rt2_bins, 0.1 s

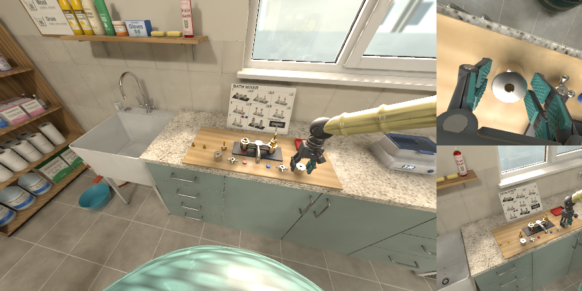R 661 -316 51, -1 0 -100, 5 100 0, 62. Base. Camera 134 12 612, 74 12 -66, 16 -99 0

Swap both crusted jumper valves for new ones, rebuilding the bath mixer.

0 127 128 137 128 128 128 113 128 128 128
